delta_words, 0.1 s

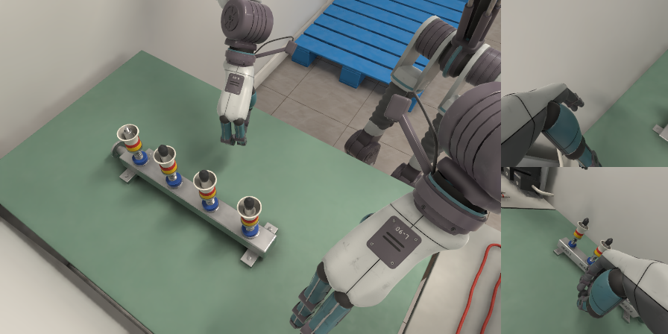R -36 681 548, 0 100 0, -35 0 -94, 8, tips 21 42 153, 34 71 154, 9 70 154. L 111 472 132, 0 100 0, 77 0 64, 119, tips 21 13 152, 30 -130 154, 6 -130 154. Base. Camera 794, -1 83 55, 100 2 0

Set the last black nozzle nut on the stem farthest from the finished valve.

R left 50 up 25 near 4 tipaway 0 close 8t501513496i498493497m500495497 L right 0 B500500500
